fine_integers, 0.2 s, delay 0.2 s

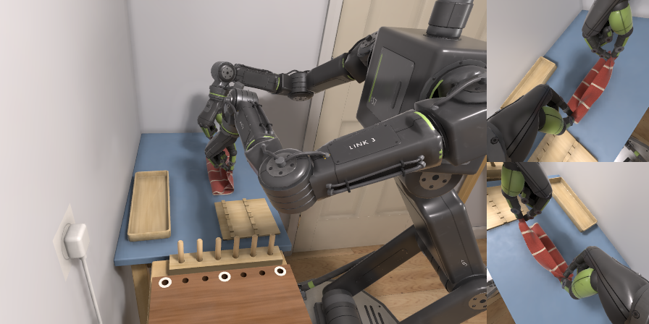R 478 -281 85, -34 -8 -94, 75 58 -32, 0, tips 16 40 122, 17 54 123, 7 45 63, -10 43 56, -22 42 51. L 439 -108 86, -34 -7 -94, -92 22 32, 0, tips 14 -41 123, 16 -53 125, 6 -45 63, -10 -43 56, -22 -41 51. Base. Camera 423 676 565, -3 -86 -50, -100 -1 7
47848,-28094,8453,-12782,-25401,3262,0,1586,3950,12240,1663,5406,12329,670,4490,6280,-1029,4263,5617,-2176,4189,5101,43910,-10849,8625,17697,-21869,-2351,0,1371,-4080,12335,1645,-5334,12483,623,-4479,6303,-973,-4251,5590,-2196,-4142,5123,0,0,0

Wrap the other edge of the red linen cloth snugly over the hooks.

53155,-27044,7796,-12163,-23409,5121,0,1620,4464,12080,1747,4878,12142,660,4414,6337,-1050,4281,5607,-2132,4192,5084,48911,-9706,7894,16516,-20094,-3625,0,1644,-4897,12070,1800,-4374,12108,618,-4482,6342,-981,-4269,5561,-2130,-4064,5198,-5,-10,0
